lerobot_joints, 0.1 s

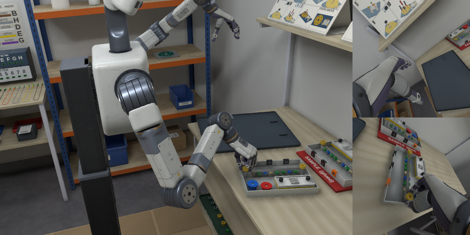R joints 13 16 -37 116 -15 -105 66, 468 -149 52, -1 -1 -100, 83 -56 -1, 11, tips 15 28 124, 15 63 125, 6 45 69, -10 42 62, -21 40 56. L joints 96 57 -58 103 75 -98 40, 552 297 464, 0 0 -100, -100 0 0, 96, tips 15 12 123, 21 -106 124, 4 -106 125, -13 -107 122, -28 -104 102. Torso joints 765. Base. Camera -8 -1138 814, 19 88 -44, 97 -23 -6
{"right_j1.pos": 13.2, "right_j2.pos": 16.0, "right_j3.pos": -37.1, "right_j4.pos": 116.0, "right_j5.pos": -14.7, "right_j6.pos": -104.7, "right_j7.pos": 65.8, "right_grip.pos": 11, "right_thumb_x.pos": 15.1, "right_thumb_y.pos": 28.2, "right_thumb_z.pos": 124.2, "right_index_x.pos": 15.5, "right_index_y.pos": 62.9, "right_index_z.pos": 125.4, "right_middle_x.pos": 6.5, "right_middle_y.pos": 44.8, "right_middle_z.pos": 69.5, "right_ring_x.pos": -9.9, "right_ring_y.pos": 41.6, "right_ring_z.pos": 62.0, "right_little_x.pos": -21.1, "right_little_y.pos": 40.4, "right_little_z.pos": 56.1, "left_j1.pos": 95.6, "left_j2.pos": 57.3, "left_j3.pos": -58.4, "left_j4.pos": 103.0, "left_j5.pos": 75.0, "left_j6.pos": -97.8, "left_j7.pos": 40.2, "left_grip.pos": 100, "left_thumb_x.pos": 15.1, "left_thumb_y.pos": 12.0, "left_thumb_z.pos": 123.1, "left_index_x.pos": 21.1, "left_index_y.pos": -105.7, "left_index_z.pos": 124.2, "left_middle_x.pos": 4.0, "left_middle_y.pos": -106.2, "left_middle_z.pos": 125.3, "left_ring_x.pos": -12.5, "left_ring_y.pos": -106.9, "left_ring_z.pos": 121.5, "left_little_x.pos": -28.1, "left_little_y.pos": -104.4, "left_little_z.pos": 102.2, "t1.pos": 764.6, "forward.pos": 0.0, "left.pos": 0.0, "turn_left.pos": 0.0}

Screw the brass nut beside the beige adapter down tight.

{"right_j1.pos": 13.2, "right_j2.pos": 16.0, "right_j3.pos": -37.1, "right_j4.pos": 116.0, "right_j5.pos": -14.7, "right_j6.pos": -104.8, "right_j7.pos": 65.8, "right_grip.pos": 16, "right_thumb_x.pos": 16.1, "right_thumb_y.pos": 24.2, "right_thumb_z.pos": 124.2, "right_index_x.pos": 14.5, "right_index_y.pos": 67.9, "right_index_z.pos": 125.4, "right_middle_x.pos": 6.4, "right_middle_y.pos": 44.8, "right_middle_z.pos": 68.6, "right_ring_x.pos": -9.9, "right_ring_y.pos": 41.6, "right_ring_z.pos": 61.7, "right_little_x.pos": -21.1, "right_little_y.pos": 40.5, "right_little_z.pos": 55.7, "left_j1.pos": 95.6, "left_j2.pos": 57.3, "left_j3.pos": -58.4, "left_j4.pos": 103.0, "left_j5.pos": 75.0, "left_j6.pos": -97.8, "left_j7.pos": 40.2, "left_grip.pos": 100, "left_thumb_x.pos": 15.1, "left_thumb_y.pos": 12.0, "left_thumb_z.pos": 123.1, "left_index_x.pos": 21.1, "left_index_y.pos": -105.7, "left_index_z.pos": 124.2, "left_middle_x.pos": 4.0, "left_middle_y.pos": -106.2, "left_middle_z.pos": 125.3, "left_ring_x.pos": -12.5, "left_ring_y.pos": -106.9, "left_ring_z.pos": 121.5, "left_little_x.pos": -28.1, "left_little_y.pos": -104.4, "left_little_z.pos": 102.2, "t1.pos": 764.6, "forward.pos": 0.0, "left.pos": 0.0, "turn_left.pos": 0.0}
